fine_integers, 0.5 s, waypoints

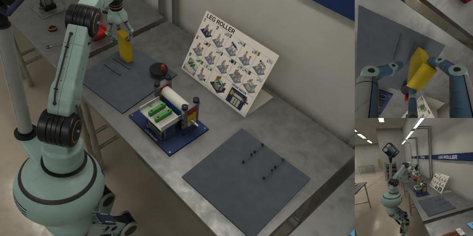R 475 389 1020, 0 0 -100, 100 -1 0, 63, tips 0 -34 144, 39 18 146, -38 17 146. Base. Camera -251 -875 2076, 43 50 -75, 76 -65 0
47462,38943,101993,22343,22059,47,6304,0,-3399,14442,3884,1789,14608,-3814,1714,14607,0,0,0

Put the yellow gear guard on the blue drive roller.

47462,38939,103545,22476,21895,55,4814,0,-3404,14432,2488,1495,14358,-2426,1437,14353,21,-36,0
